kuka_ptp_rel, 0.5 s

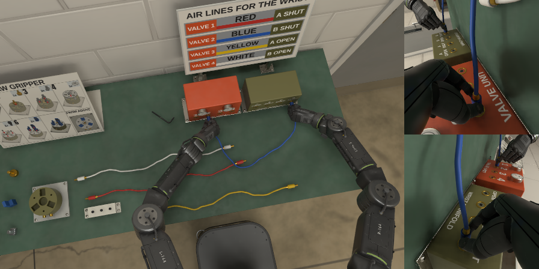R joints 56 42 -78 49 -21 32 15, 683 -298 59, 84 0 -55, 0 100 1, 2, tips 14 30 104, 14 50 106, 5 38 52, -9 36 47, -18 35 42. L joints 64 24 -96 62 49 -1 -41, 682 53 58, 84 -1 -55, 1 100 0, 2, tips 13 -30 104, 13 -51 106, 5 -38 52, -9 -36 47, -19 -35 43. Torso joints 846. Base. Camera 348 141 1263, 23 -4 -97, -18 -98 0

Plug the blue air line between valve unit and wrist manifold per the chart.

R: PTP_REL {A1 1.06, A2 -3.68, A3 0.22, A4 -6.86, A5 -0.11, A6 3.14, A7 -0.61}
R: GRIP(0.0)
L: PTP_REL {A1 3.35, A2 -3.00, A3 -7.44, A4 -5.04, A5 2.19, A6 4.21, A7 4.38}
L: GRIP(0.0)
SET_base({forward -0.3, left 0.1, turn_left 0.00})
